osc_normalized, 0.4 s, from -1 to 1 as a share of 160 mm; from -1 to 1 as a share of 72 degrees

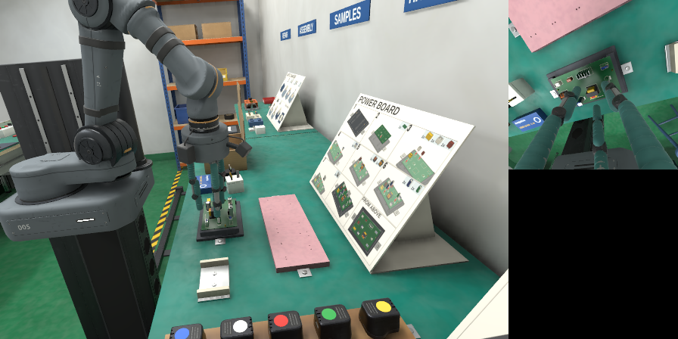R 112 382 57, -13 -4 -99, 93 34 -13, 50. Base. Camera 775 440 396, -93 7 -36, 10 99 -7

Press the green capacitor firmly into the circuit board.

[0.000, 0.000, -0.008, 0.000, 0.000, 0.000, 0.23, 0.000, 0.000, 0.000]
